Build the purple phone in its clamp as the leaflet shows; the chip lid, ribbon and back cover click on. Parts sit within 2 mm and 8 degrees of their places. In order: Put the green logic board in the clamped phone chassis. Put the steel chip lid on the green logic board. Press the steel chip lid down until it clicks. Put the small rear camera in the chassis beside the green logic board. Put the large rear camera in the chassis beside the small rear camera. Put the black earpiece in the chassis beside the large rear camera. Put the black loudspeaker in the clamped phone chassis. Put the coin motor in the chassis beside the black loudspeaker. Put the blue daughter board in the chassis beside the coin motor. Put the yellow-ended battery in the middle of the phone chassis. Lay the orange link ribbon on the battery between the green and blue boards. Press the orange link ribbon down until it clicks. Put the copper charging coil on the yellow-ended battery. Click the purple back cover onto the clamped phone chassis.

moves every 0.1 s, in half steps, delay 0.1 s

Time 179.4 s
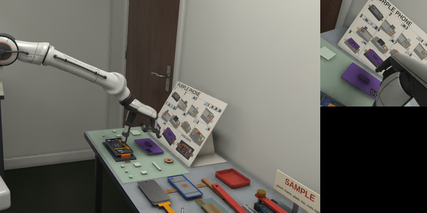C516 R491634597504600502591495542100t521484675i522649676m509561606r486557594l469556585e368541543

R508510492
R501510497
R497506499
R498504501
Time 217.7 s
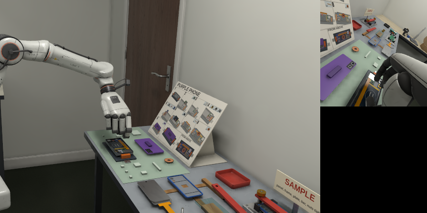C516 R467632593507600503548499412028t523530658i524597657m509562605r486557594l470555584e364543556

R491502500501510502500i501494500
R492502497500508500500t501503500i501495500
R495502498500506500500t500503500i500495500
R495504498500504500500t501506500i500495500
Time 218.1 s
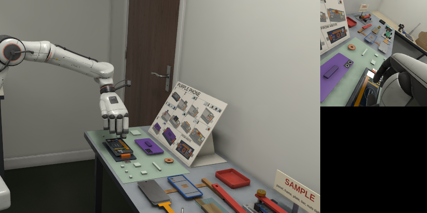C516 R465633594507600503542500409021t523534655i525591657m509562605r486557594l470555584e365543557

R497512497t501506500i501495500
R497520497t501505500i501494500
R499524498t500504500i500494500
R499522498t500504500i500494500
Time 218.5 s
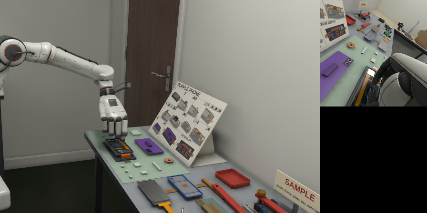C516 R465637593507600503541500409011t524541655i526584657m509562605r486557594l470555584e366544558

R499514498t500504500i501494500
R499504498502502499500t500505500i501494500
Rt500505500i501494499
Rt500505500
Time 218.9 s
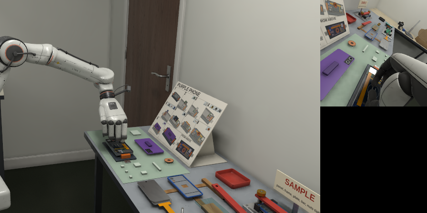C516 R465639593507600503540500408002t524546655i526577658m509562605r486557594l470555584e367544558

Rt500505500
Rt500505500
R497498499t500505500i500499500
Rt500505500
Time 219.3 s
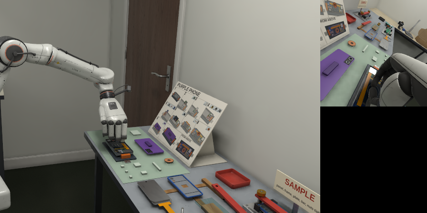C516 R465639594507600503540500408000t524553655i527575657m509562605r486557594l470555584e367544558

Rt500505500
Rt500501500
Rt501507496i501492496m500500499r500501498l500500499
Rt501503498i501495498m500499495r500500496l501501496
Rt500502499i500498499r500500496
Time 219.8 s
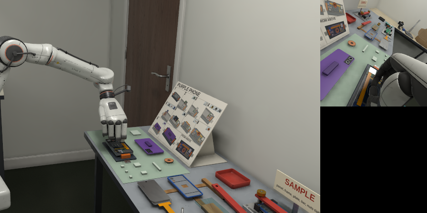C516 R465639594507600503540500408000t524557655i527574657m509562605r486557593l470555584e366544558

Ri500498499m500500495r500500496l501501496
Rt500502499i500499499m500500496r499501496l500500497
Rm500501497l500501497
R502498499m500501498r499502498
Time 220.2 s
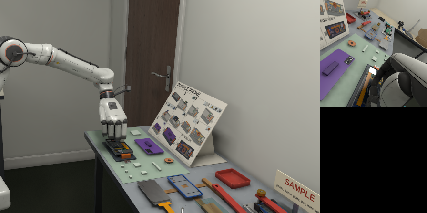C516 R465639594507600503540500408000t524556655i527574657m509561598r486557588l470557579e366544558

R512502503t500501499
R520508506
R518512505l501500500
R511512504
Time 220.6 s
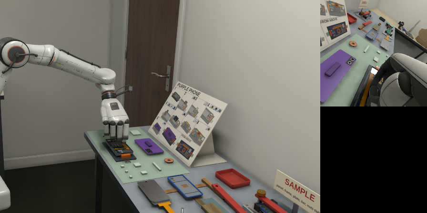C516 R468640595507600503540500408000t524556655i527574657m509562597r486559586l470557577e369546560

R504506500
R500504500
R497504499500498500500
R497506499
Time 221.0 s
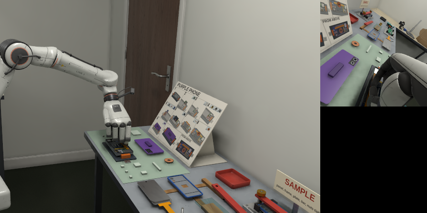C516 R469642595507600503540500408000t524556655i527574657m509562597r486559586l470558577e370547561

R498504496
R497506497t501506497i501494497m500500501l500499501
R497506499499500503500t503517491i503485491
Rt505527484i506476483m500500498r500501498l500500499
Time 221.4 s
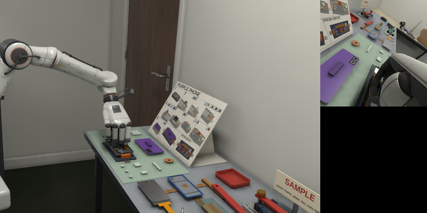C516 R469643595507600503541500409000t524556654i527573656m509562597r486559586l470558577e370547561

Rt505528483i506475482m500500496r500501496l501501497
Rm500500496l501501497
Ri505476483m500500496r500501496l501501497
Rm500501497l500501497
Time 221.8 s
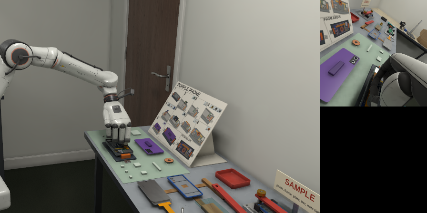C516 R469643595506600503541500409000t524558653i527572655m509562594r486559583l469558576e370547561

R498504496m500501497r500502497l500501498
R498508496i505476483m500501498
R498512496
R498514495
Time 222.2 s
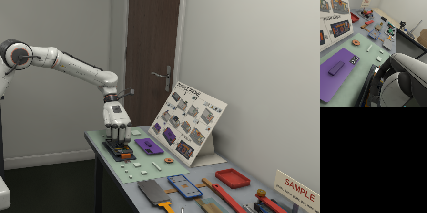C516 R469643595506600503541500409000t524558653i527572655m509563590r486561580l469559573e370547561

R498518495
R499522494
R499524492t505527484
hold
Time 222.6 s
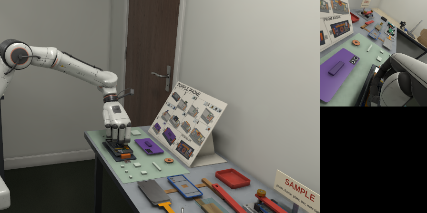C516 R469644595506600503541500409000t524558653i527572654m509564589r486561579l469559572e370547561

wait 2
R499528492
R497532493497502503500
R497534493i505476484
R499538492498500505500
R499542492
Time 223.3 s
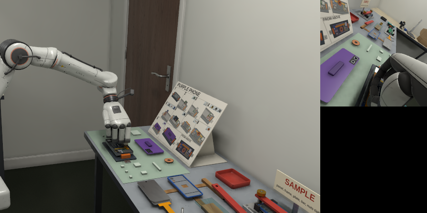C516 R469644595507600503541500409000t524557652i527571654m509564589r486561579l469559572e371547561

R497546493
R497548493
R497552493
hold
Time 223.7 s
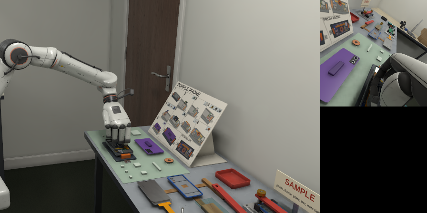C516 R469644595507600504541501409000t524557652i528571653m509564589r486561579l469559572e371547561

hold
hold
R496556491494502507500
R496560491
R496562491i505477486
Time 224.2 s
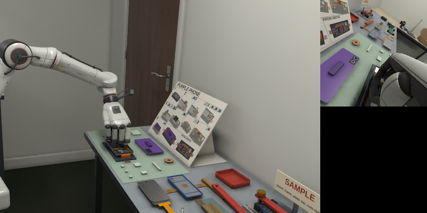C516 R469644595507600503540500409000t524557652i528571653m509564589r486561579l469559572e371547561

R496562491497500508500t505528486
hold
R497558493
R497550493
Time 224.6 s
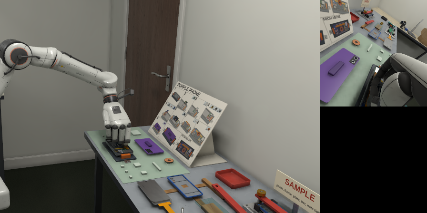C516 R469644595507600504541501409000t524556651i528571653m509563589r486561579l469559572e371547561

R497538493495502504500
R498526495497502503500
R498516496499500503500
R498506496i505477485
